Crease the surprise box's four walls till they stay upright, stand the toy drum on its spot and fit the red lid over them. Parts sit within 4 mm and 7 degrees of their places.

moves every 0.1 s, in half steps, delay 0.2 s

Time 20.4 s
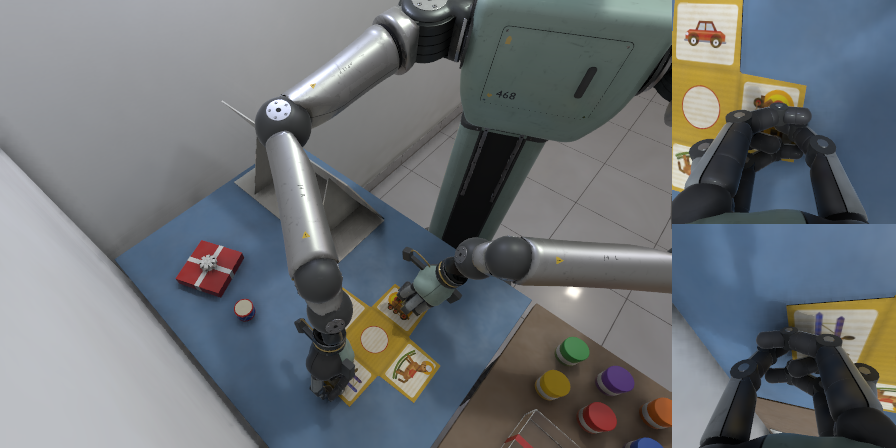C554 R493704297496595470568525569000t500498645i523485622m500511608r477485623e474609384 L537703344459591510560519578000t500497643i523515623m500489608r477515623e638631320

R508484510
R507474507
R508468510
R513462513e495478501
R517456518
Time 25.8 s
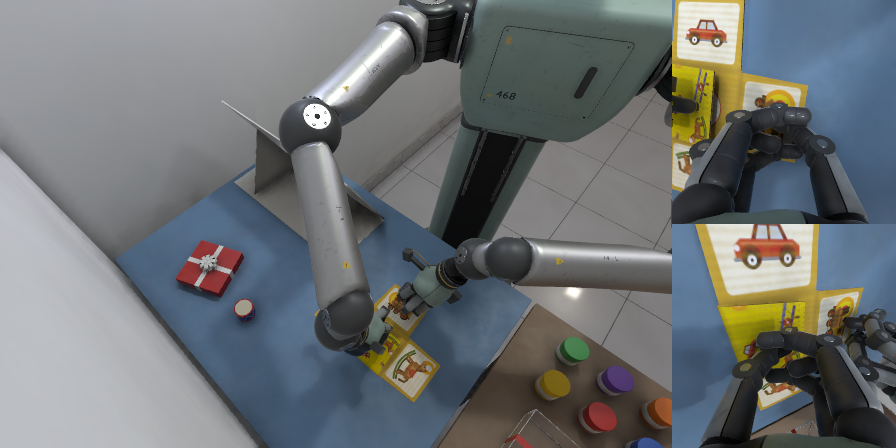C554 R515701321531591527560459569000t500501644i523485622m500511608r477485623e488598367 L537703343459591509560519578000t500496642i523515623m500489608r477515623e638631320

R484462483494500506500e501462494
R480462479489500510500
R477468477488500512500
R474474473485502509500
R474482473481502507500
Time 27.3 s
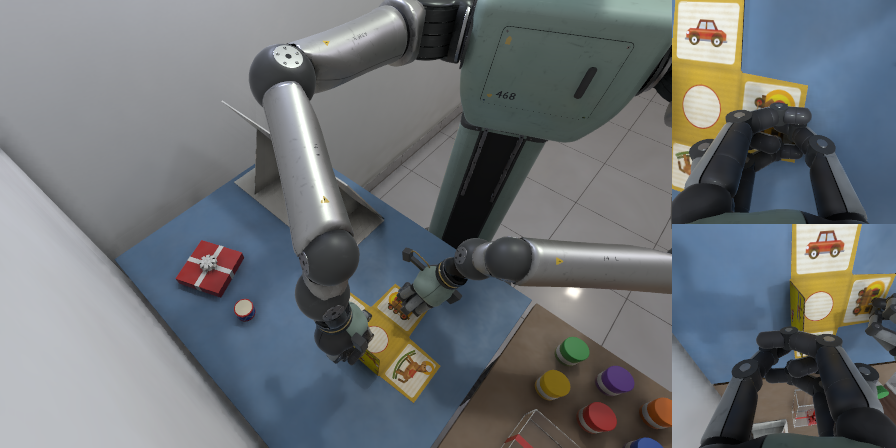C554 R502679307516599500566489574000t500500645i523485622m500511608r477485623e479582376 L537703343459591509560519578000t500496642i523515623m500489608r477515623e638631320

R491498495499502502500 L504466498497502501500
R483492501503518507500 L507454485492514502500
R473488514507538511500 L510454471485528502500
R462488528507558516500 L514454454473544502500
R456494541506572520500 L517458442464558501500e516438474
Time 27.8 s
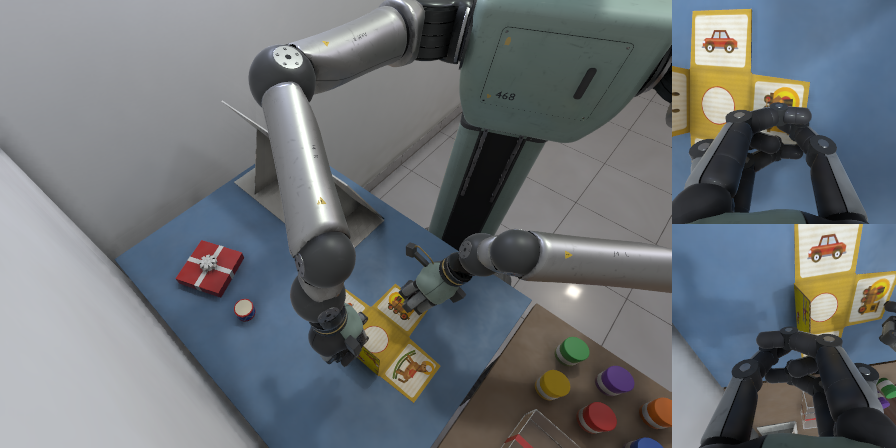C554 R498678307512599500577491564000t500500645i523485622m500511608r477485623e479582377 L538695340459591508568524570000t500500644i523515623m500489608r477515623e639625317

R459500552504576521500e485484521 L515470441461564502500
R465508561503576523500e483484525 L513480440460566501500
R473516570498576522500e482488526 L511490439461566499500
R484524577495574523500e482496526 L506498440460566497500
R492534582494572522500e480514525 L502508438458568496500
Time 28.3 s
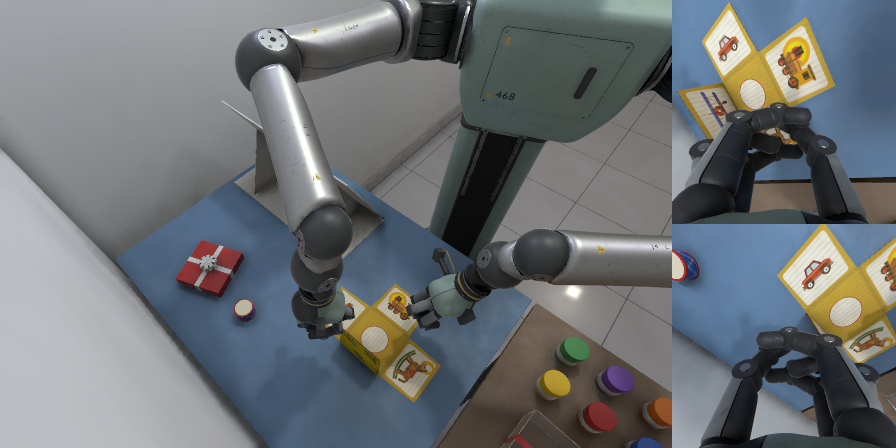C554 R487680322492600501600508499000t500500645i523485622m500511608r477485623e472579385 L541688323460591499591540508000t500500645i523515623m500489608r477515623e643611312

R502544581490568520500e486526515 L499516441460566497500
R510558579489564519500 L494528440461566495500
R517566571490554517500 L493538442464560494500
R517562553492540514500 L494540452471546494500
R515552537495526509500 L498540466480532495500
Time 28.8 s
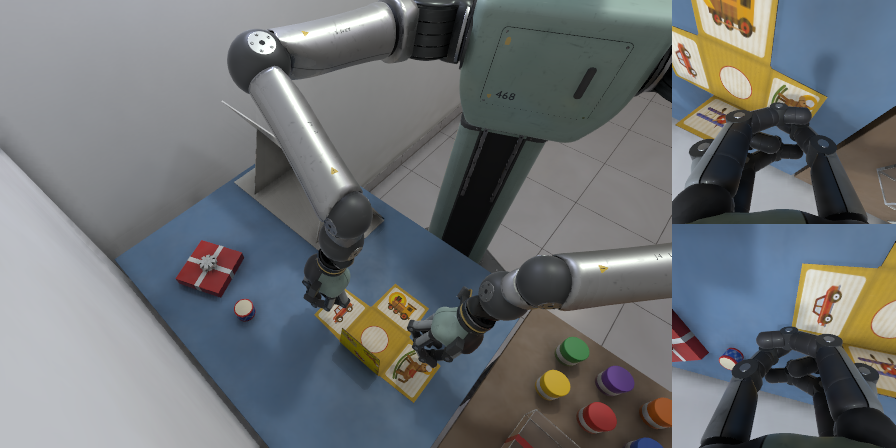C554 R487693343474597503577523441000t500500645i523485622m500511608r477485623e468585390 L539694306460591490576527441000t500500645i523515623m500489608r477515623e640606312

R508536517496512502500 L499532486489516498500
R505526508 L502526497
R502518504 L503518502
R502514501 L503514502
hold
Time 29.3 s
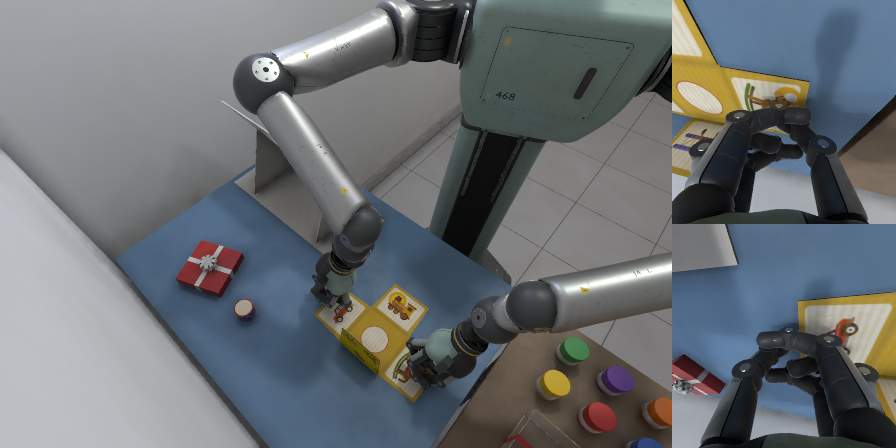C554 R489704348471596504569524431000t500500645i523485622m500511608r477485623e469592388 L539703301460591487567519428000t500499644i523515623m500489608r477515623e637609313

R503508499500500500500
hold
hold
R515506491
R528504482e519500469
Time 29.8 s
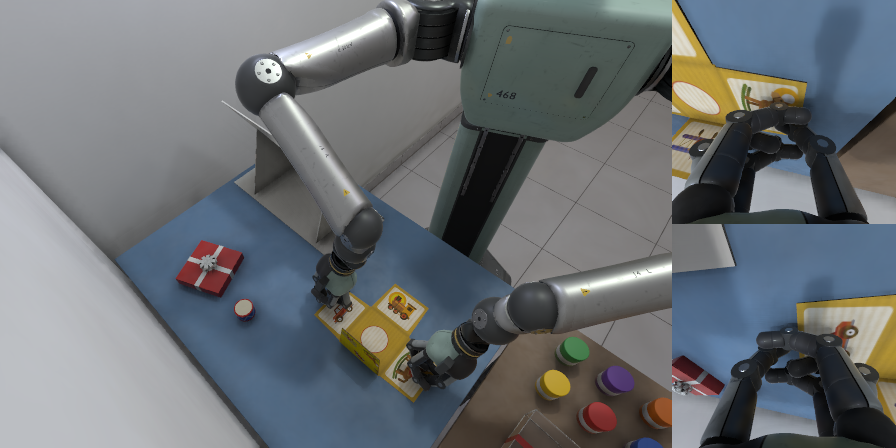C554 R489704348471596504569524431000t500500645i523485622m500511608r477485623e469592388 L539703300460590486567519428000t500497643i523515623m500489608r477515623e637609313

R528506482 L501508505
R519504488
R513496494
R507484497
R508474495
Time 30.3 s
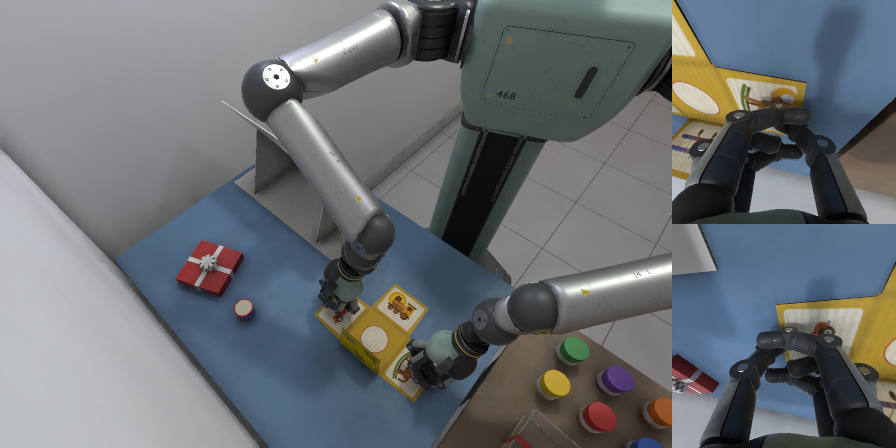C554 R493703345471595504569524431000t500495647i523485622m500511608r477485623e473592383 L539703300460591486567519428000t500497642i523515623m500489608r477515623e638609313

R510466495
R512460491e507466493
R517454487e518454483
R525450478e522456479
R527452479501500498500e512480488
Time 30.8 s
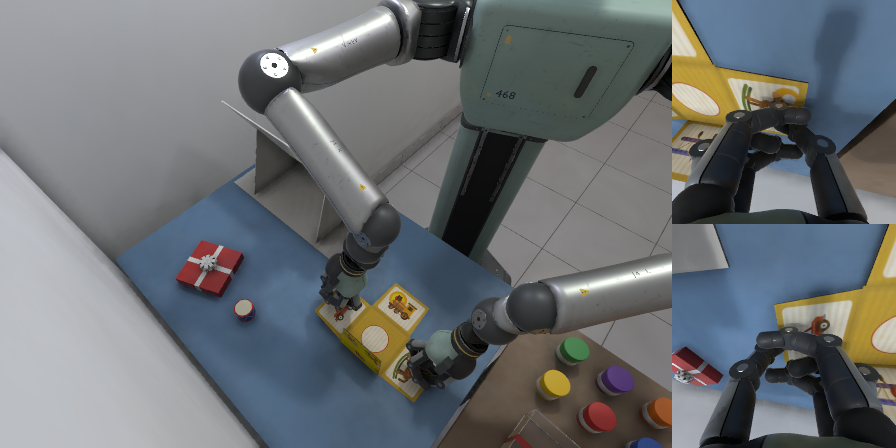C554 R495695343471596504569524431000t500494648i523485622m500511608r477485623e474584382 L539703300460591486567519428000t500497642i523515623m500489608r477515623e637609313

R499470502e489498514
R466500533500500500500e470506538
R453530542
R462550535
R480558521
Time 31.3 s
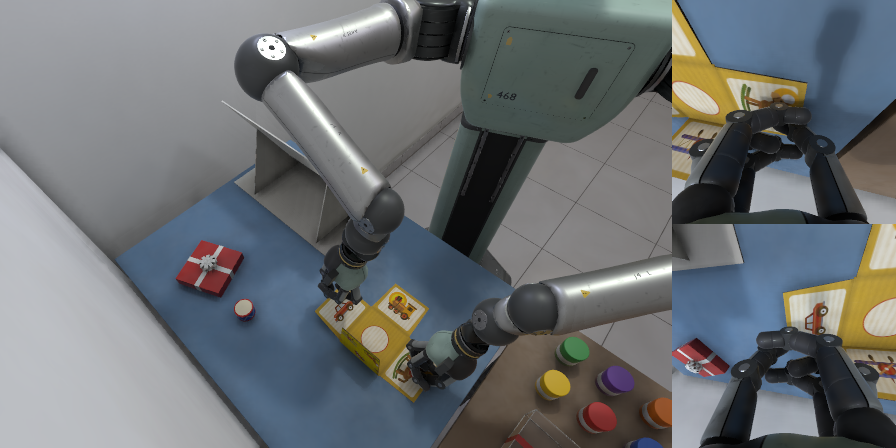C554 R491692346471596504569524431000t500499645i523485622m500511608r477485623e470584387 L539703300460591486567519428000t500496642i523515623m500489608r477515623e638609313

R497554505
R512534491
R523510481
R526498481
R521488485
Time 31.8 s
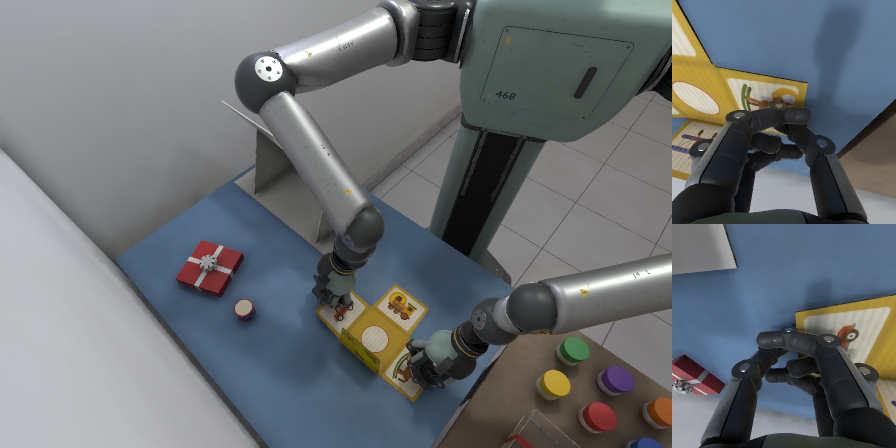C554 R491703347471596505569524431000t500499645i523485622m500511608r477485623e471591385 L539703300460591486567519428000t500496642i523515623m500489608r477515623e638609313

R518472485
R518456485497498498500i500501502e506474494
R523450481492498490500e492470514
R528454477487496483500i500502503e482474529
R533460473486496477500i500502503e479484534 Le492500502
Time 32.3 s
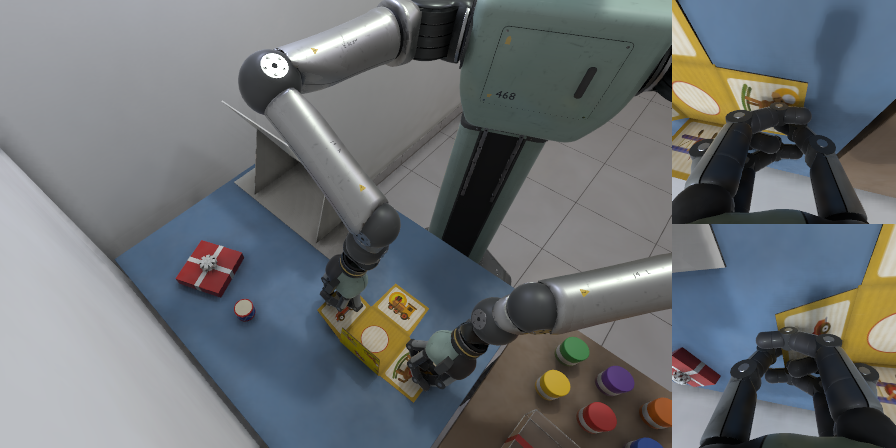C554 R496695342474597502570520431000t500497646i523484623m500511608r477485623e472586385 L539703300460591486567519428000t500496642i523515623m500489608r477515623e637609313

R535466470488496474500
R538480465489496472500
R540496466489496472500
R540506466489496472500i500499498
R536518468488496474500i500497495
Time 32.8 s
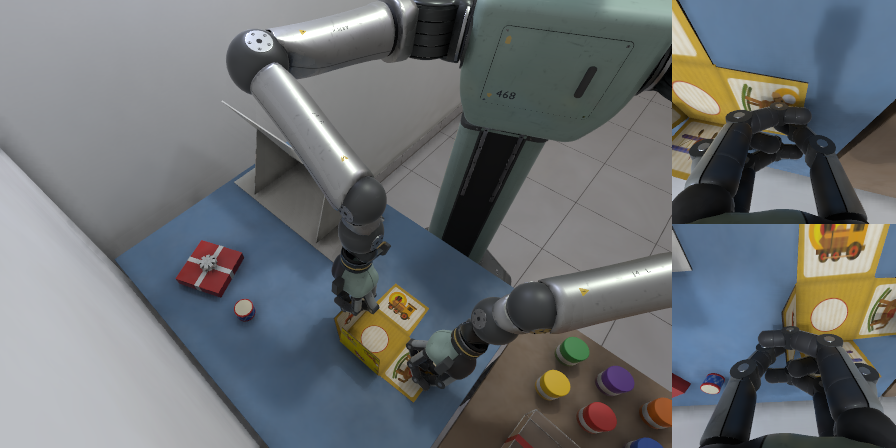C554 R506688333498599490574494433000t500496647i523487625m500511608r477485623e467585393 L539703300460590486567519428000t500496642i523515623m500489608r477515623e637609313

R530528474484498476500i500494493
R528528477480498479500i500498498
R525534482480498479500i500500501
R519536484482498480500i500502503
R514538488488500486500e497526510
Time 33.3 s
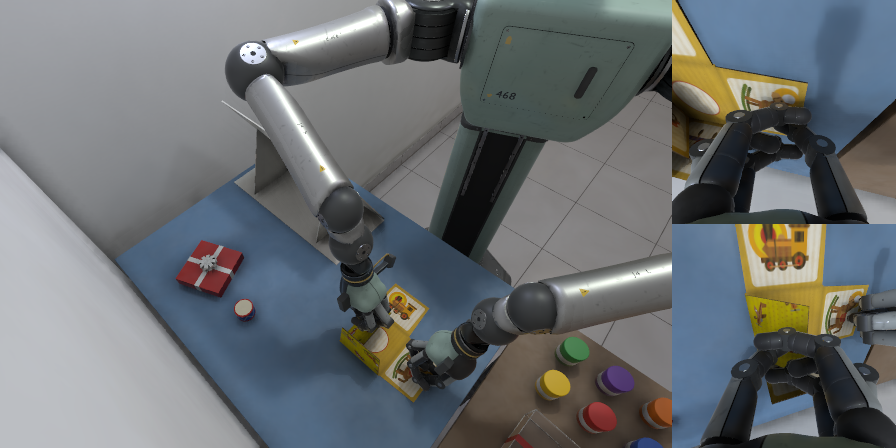C554 R514695325520595476572469437000t500499645i523483621m500511608r477485623e463594399 L539703300460591486567519428000t500496642i523515623m500489608r477515623e637609313

R510534492493500493500
R508522495495500497500
hold
hold
hold
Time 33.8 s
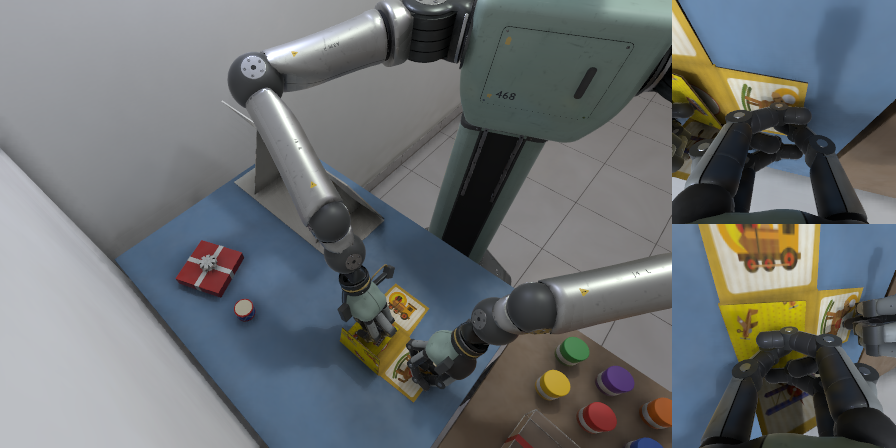C554 R516702323527591469569459440000t500501644i523485623m500511608r477485623e463598401 L539703300460591486567519428000t500496642i523515623m500489608r477515623e637609313

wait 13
R503498502
R499486506
R492470509502500501500
R487460513502500504500
R484460518506500506500
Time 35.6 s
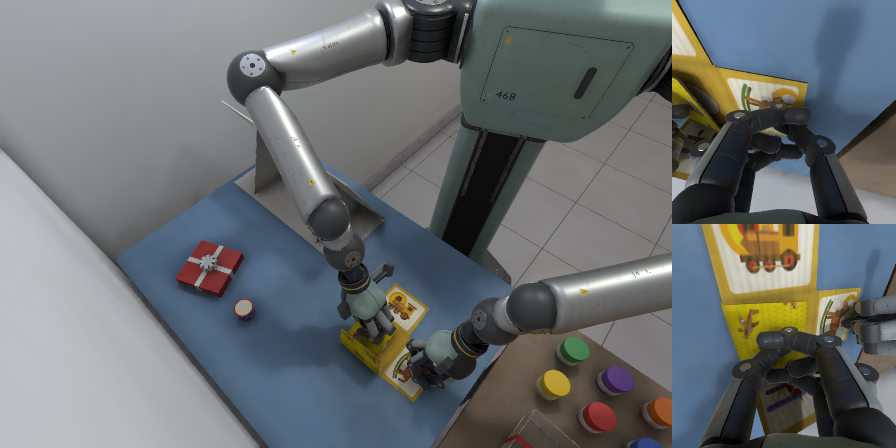C554 R516699324527591469569459440000t500501645i523485623m500511608r477485623e462597402 L539703300460591486567519428000t500496642i523515623m500489608r477515623e637609313

R479462522508500510500
R475470525511502513500
R472478527511502516500
R471482529510502518500
R473488528507502519500
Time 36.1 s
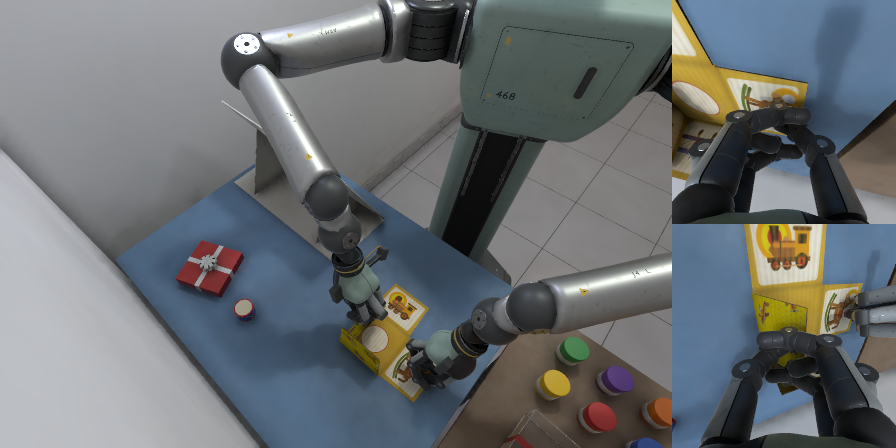C554 R509690330517595476572471437000t500500645i523485623m500511608r477485623e461590405 L539703300460591486567519428000t500496642i523515623m500489608r477515623e637609313

R477488526507502519500
R481460519507502519500e510466483
R489434514508502517500e510454483
R495452509
R501482503502500504500
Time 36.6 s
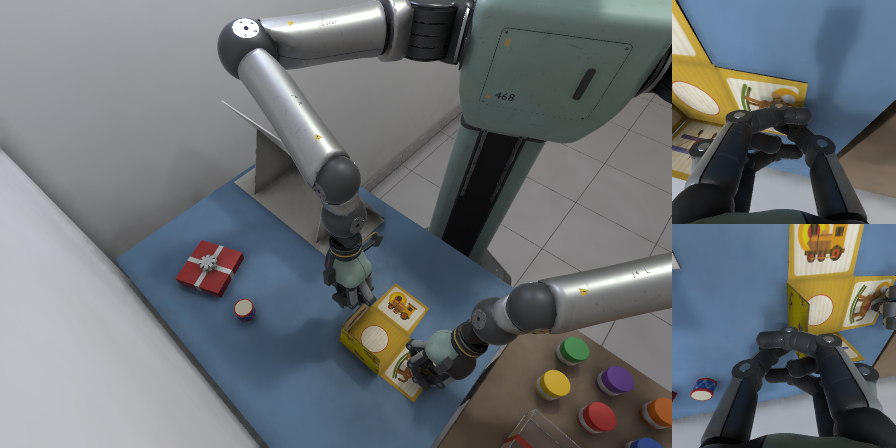C554 R502681336501598482574488434000t500500645i523485623m500511608r477485623e461583404 L539703300460591486567519428000t500496642i523515623m500489608r477515623e637609313

hold
hold
hold
hold
R497500505 L501488505
R491500511502500501500 L502470504501500498500
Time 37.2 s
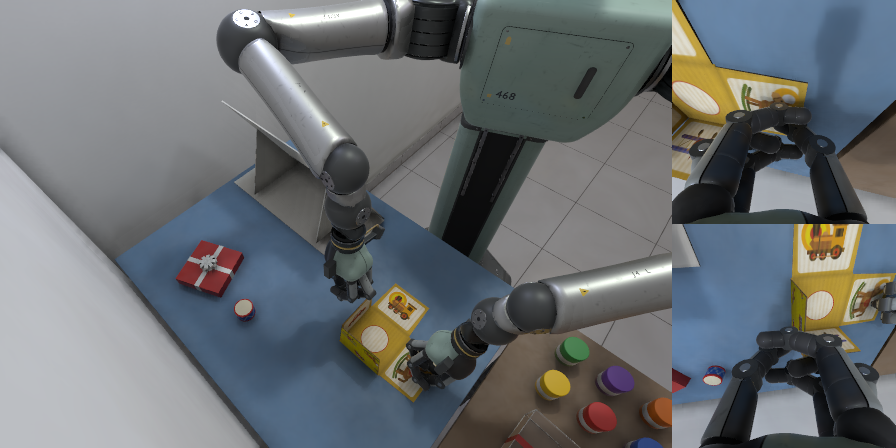C554 R502679336499599484574489434000t500500645i523485623m500511608r477485623e462582403 L539703300460591486567519428000t500496642i523515623m500489608r477515623e637609313

R477508526504500500500 L510468495501498491500
R464522539509500501500 L522480487500494481500
R456554546514502499500 L524492484498492468500
R459578541519502500500 L523500486498490461500
R466574529518500501500e507522476 L515502491497492466500
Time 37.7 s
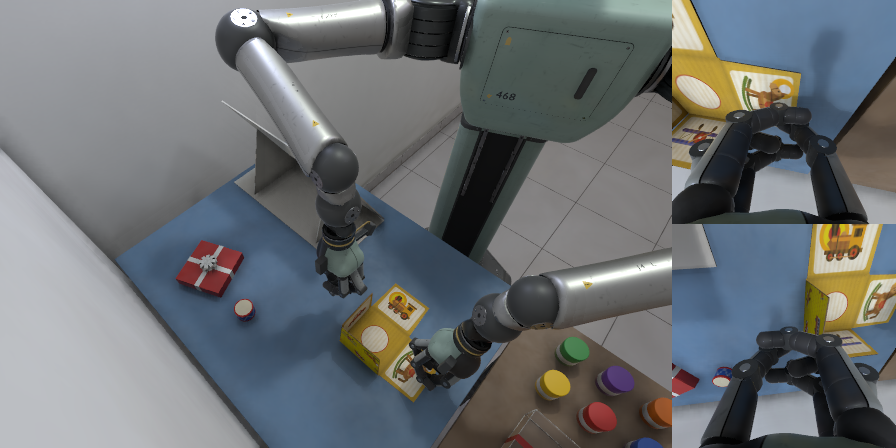C554 R496683343499599489574493433000t500500645i523485623m500511608r477485623e460585408 L542698299470594486570512430000t500500644i523515623m500489608r477515623e631603313

R479552515513500501500 L509502496497494475500
R493524507508502502500 L507510500498496485500e454496521
L504516500
R503498502500500500500 L503520502
L503516502
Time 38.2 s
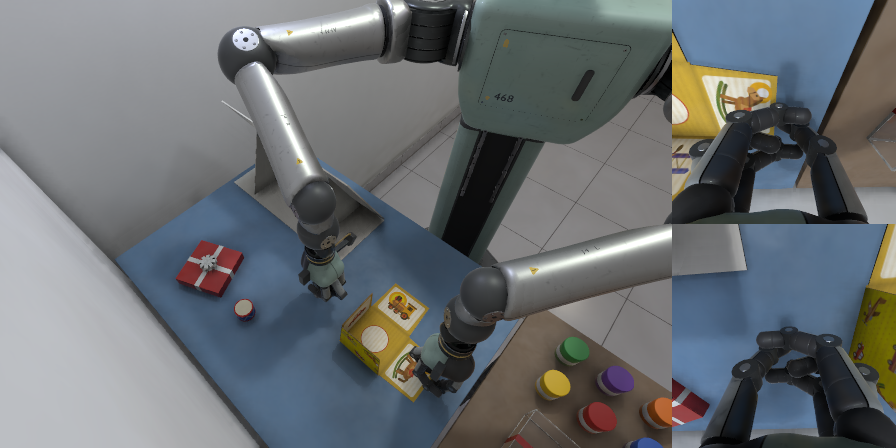C554 R489698349499600502573502432000t500500645i523485623m500511608r477485623e461588404 L545701296494598483575493434000t500500645i523515623m500489608r477515623e617601318

L501508503
hold
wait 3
Rt500489504i500509510m500503511r500509510
Rt500464508i500530525m500520531r500531525
Rt500442505i500567527m500546538r500560528
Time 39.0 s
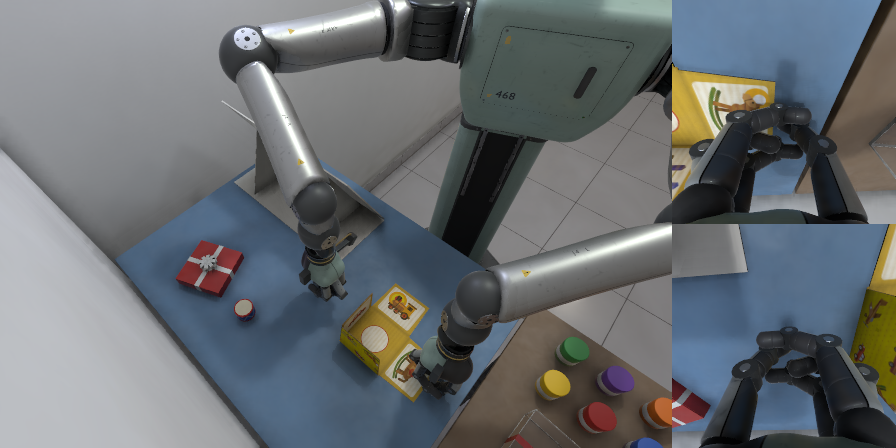C554 R489698349499600501574502432000t500500645i523485623m500511609r477485623e461588404 L545703296494598482575493434000t500499644i523515623m500489608r477515623e616603318

Rt500441499i500576514m500556525r500571515
Rt500452493i500559501m500540509r500555502
Rt500470492i500533494r500535495
Rm500509498r500519495
Rm500505499
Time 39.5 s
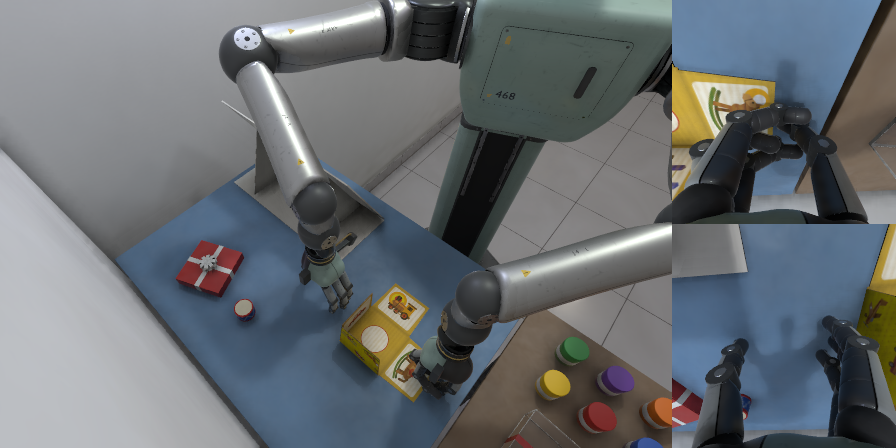C554 R489698349499600501574502432116t500435649i523565650m500568648r477560650e461588404 L545703296494598482575493434000t500499644i523515623m500489608r477515623e616603318

R503500499
R511516493 L500504504
R519530488 L496504507
R516528489 L492504509
R509518494 L491506511
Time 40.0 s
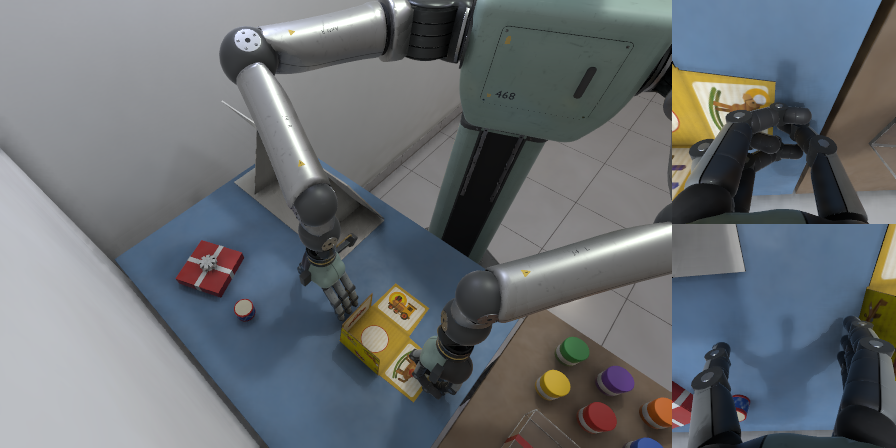C554 R490701348499600501574502432126t500425645i523573647m500574647r477574646e462590401 L545703296494598482575492434000t500500644i523515623m500489608r477515623e616603319

R505508499 L487506513
L484506518
Ri500501500 L478506524
L472504530
L477498526
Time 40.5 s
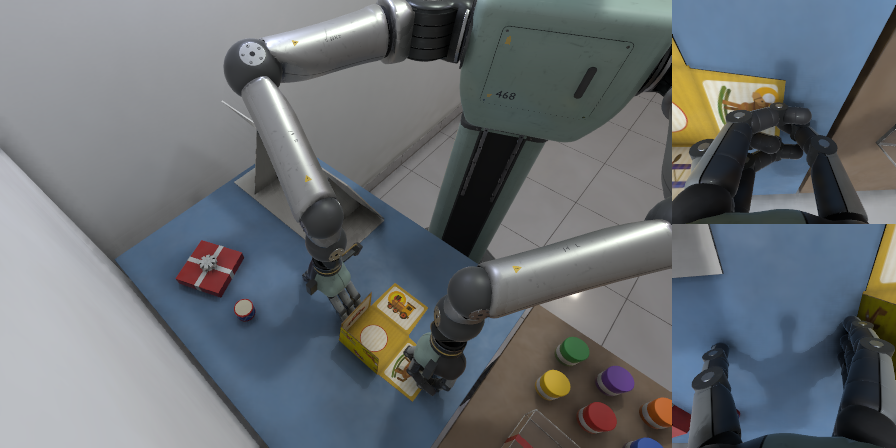C554 R492704346499600501573501432126t500424645i523574647m500574647r477574646e463592400 L542703299494598482575492434000t500502645i523515623m500489608r477515623e612603321

L485490517
Ri500503499m500502499 L490480513
Rm500503499r500503499 L490470513
R505500499i500504498m500504498r500504499 L491462515
Ri500505498m500505498r500505499 L487456518
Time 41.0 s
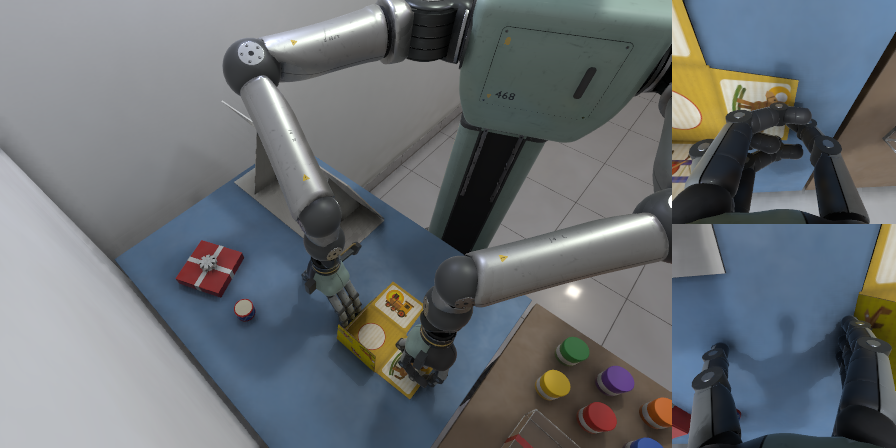C554 R491704347500600501573501432126t500424645i523571648m500571648r477572647e462592400 L539700301495598482575492434004t500511649i523515623m500489608r477515623e610602322

Ri500506498 L480452521503502502500
Ri500506498m500506498r500506498 L480452521504502500500
Ri500507497 L507472497
Rm500507498r500507497 L538500469500502504500
Ri500507497m500506498 L551530459500500504500
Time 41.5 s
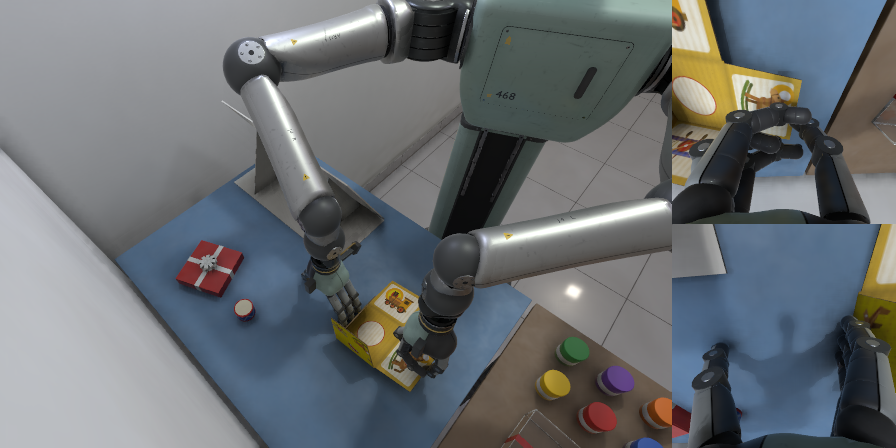C554 R491704347499600501573501432126t500424645i523572648m500572647r477571648e462592400 L536688304496598482574491434007t500514650i523515623m500489608r477515623e610595321

Ri500503499r500504498 L546550463
Ri500498501m500498501r500499500 L525554482
Ri500496502m500497501r500497501 L509546496e495524504
Rm500496501r500496501 L500530504
Ri500497501 L500514504
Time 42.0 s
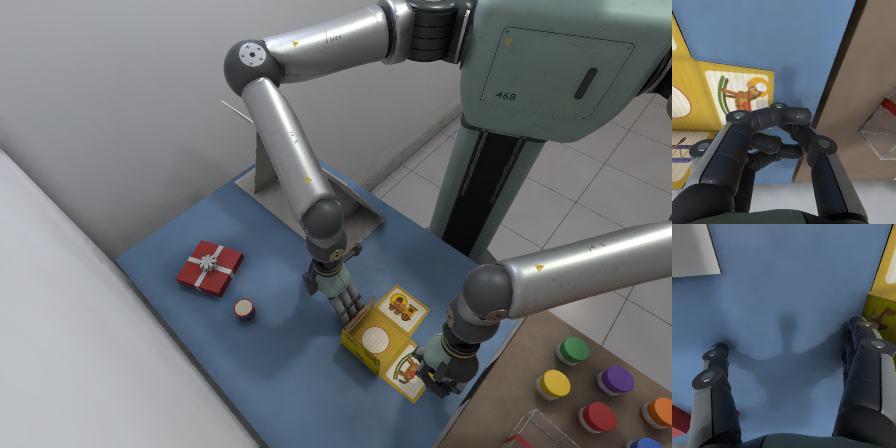C554 R492704346499600501574502432126t500424645i523577645m500577646r477577645e463592400 L546699295494598483575493434000t500501645i523515623m500489608r477515623e618601318

Ri500497501m500497501
hold
L502498501
Ri500498500
hold
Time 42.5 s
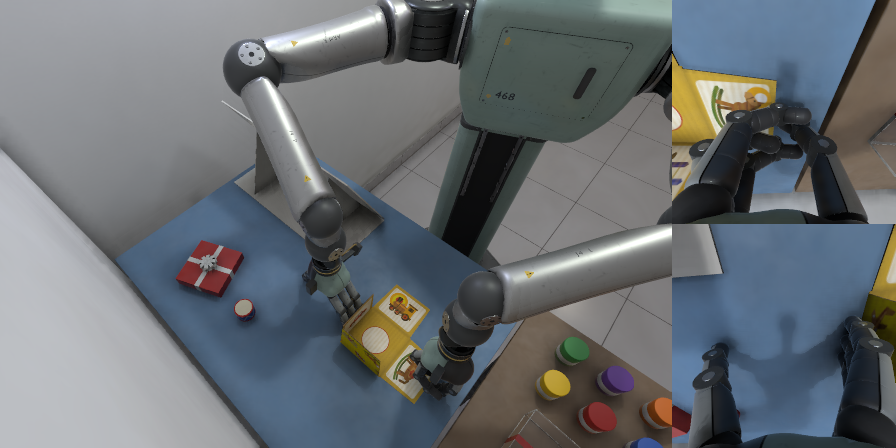C554 R492704346499600501574501432126t500424645i523574647m500574647r477574646e463592400 L545702296494598483575493434000t500501645i523515623m500489608r477515623e617602318

Rm500499500 L501500503
L500502504
L500506504
Ri500500501 L501510503
hold
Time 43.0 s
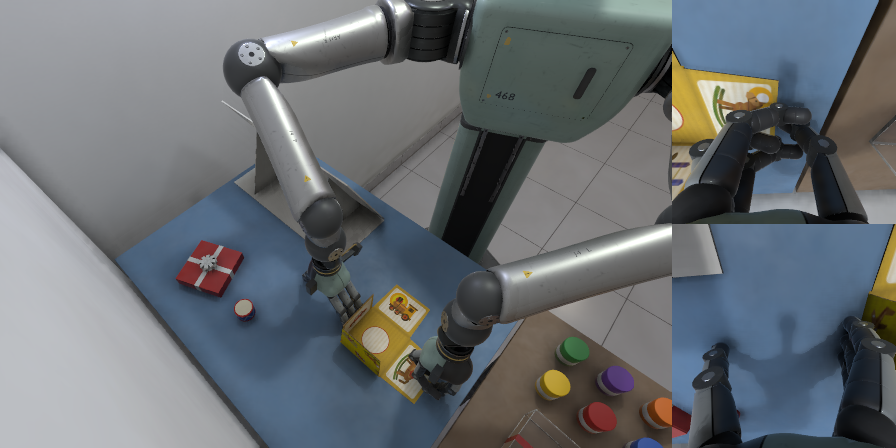C554 R492704346499600501573501432126t500424645i523573646m500574647r477574646e463592400 L545703296494598483574493434000t500501645i523515623m500489608r477515623e616603318

hold
L501508503
hold
Rm500500501 L500506504
L495506509
L491506511
L487504513
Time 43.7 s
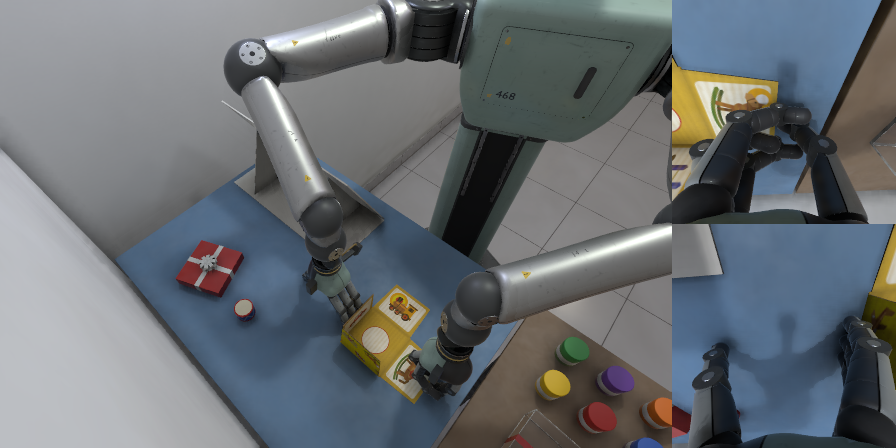C554 R492704346499600501574501432126t500424645i523574647m500574647r477574646e463592400 L545703296494598482575493434000t500500644i523515623m500489608r477515623e616603319

Ri500500499m500500499 L485504517500502500500
L479504522
L474502527
Ri500501500r500501500 L478496524
L488488516
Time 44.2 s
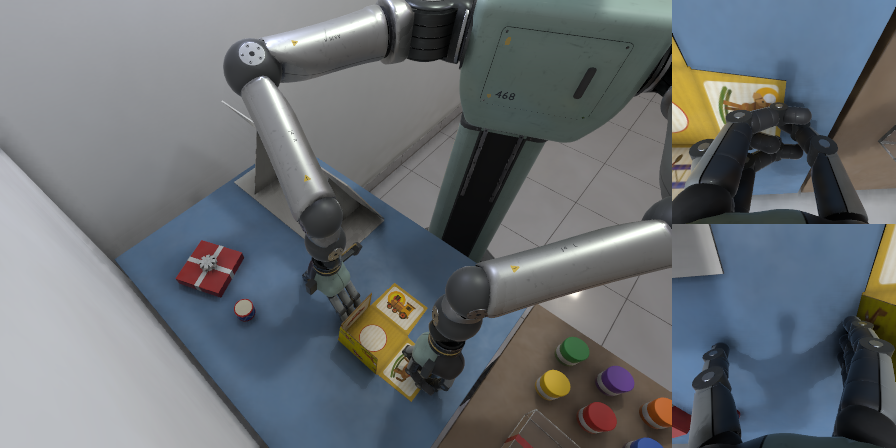C554 R492704346499600501573501432126t500424645i523573647m500573647r477572647e463592400 L541702299494598482574492433000t500504646i523515623m500489608r477515623e611603321

Ri500503499m500503499r500503499 L491478511
Rr500504499 L492468509
Ri500504499m500504499 L490462513
Rr500505499 L488456516
Ri500505499m500505499r500505498 L481452519504500500500
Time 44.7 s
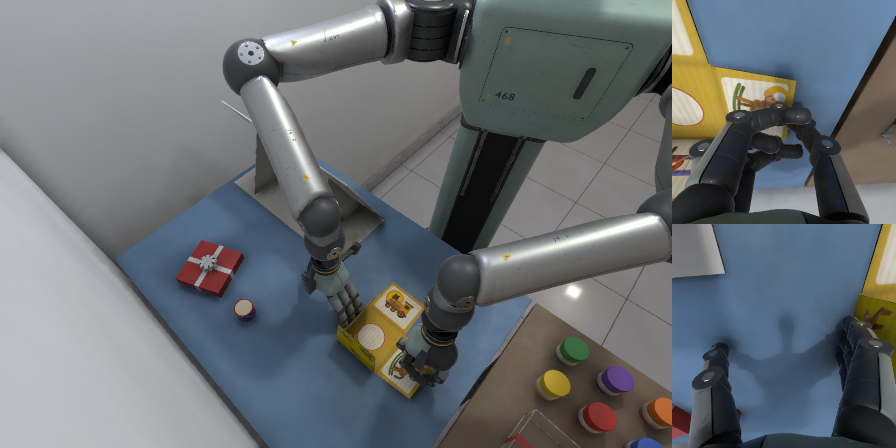C554 R491704347499600501573501432126t500424645i523572647m500572647r477572648e462592400 L539698301495598482574492433002t500509649i523515623m500489608r477515623e611600321

Ri500505498m500505498r500505498 L481452519
Rr500505497 L511472493
Rm500505498 L545498464500502504500e542492474
Ri500503498r500504498 L554530453
Rm500501500r500501500 L546550463499500502500
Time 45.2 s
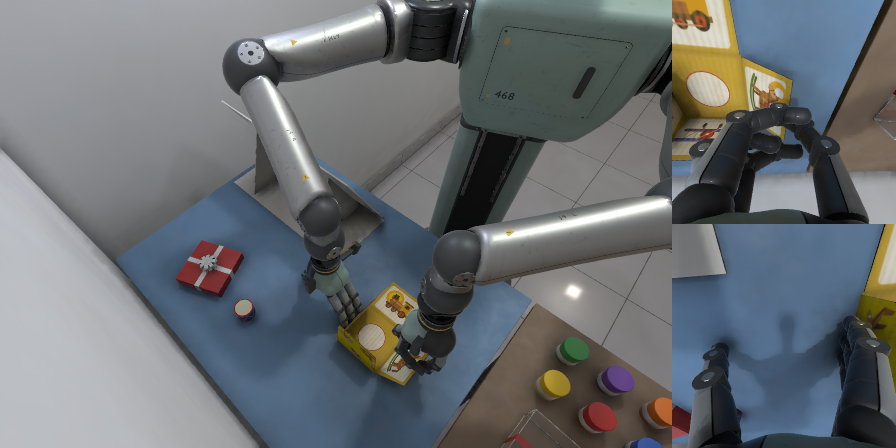C554 R491704347500600501573501432126t500424645i523575646m500575646r477575646e463592400 L538688301495598483574492433000t500503646i523515623m500489608r477515623e614595319

Ri500498501m500497501r500498501 L524554484
Rr500496502 L507546497
Ri500497501m500496501r500497501 L500530504
L500512504
Ri500498501 L501504503
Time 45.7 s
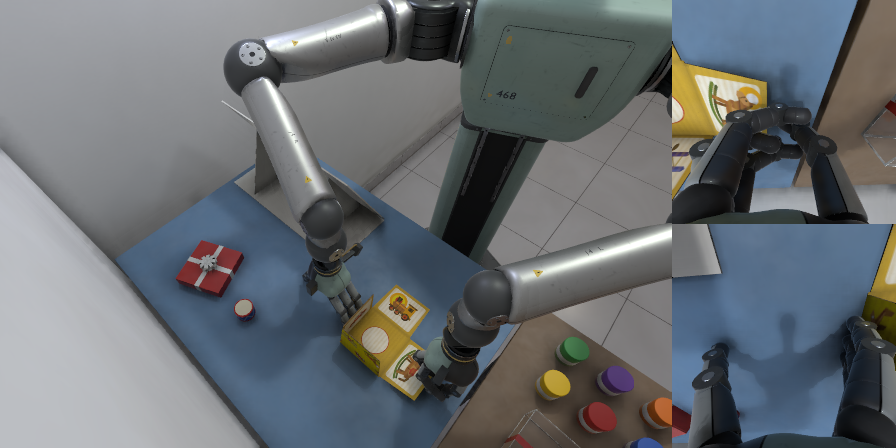C554 R492704346499600501574501432126t500424645i523576646m500575646r477575646e463591400 L546701295494598483574493433000t500501645i523515623m500489608r477515623e618602318

hold
Ri500499501
hold
hold
Ri500499500 L495500509
L485500517
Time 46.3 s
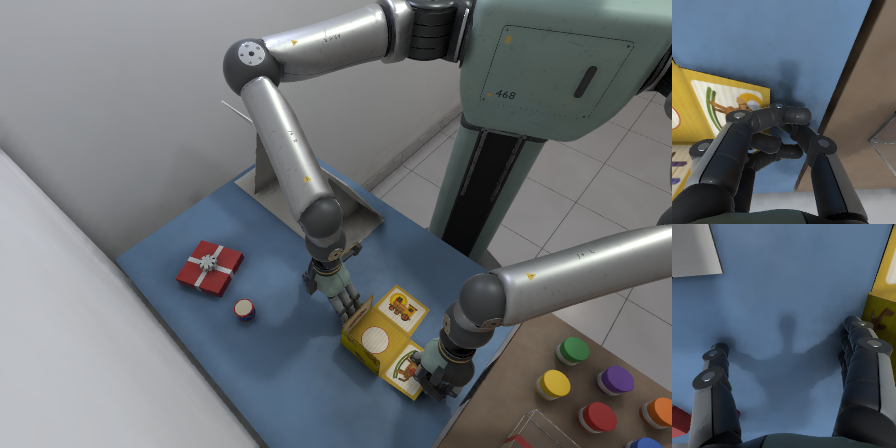C554 R492704346499600501574501432126t500424645i523574647m500574646r477574646e463591400 L545702295494598483574493433000t500501645i523515623m500489608r477515623e617603318

Ri500499500 L482496522
L483490520
Rm500499501 L485474517
L485458517502500501500
L480452521506502506500
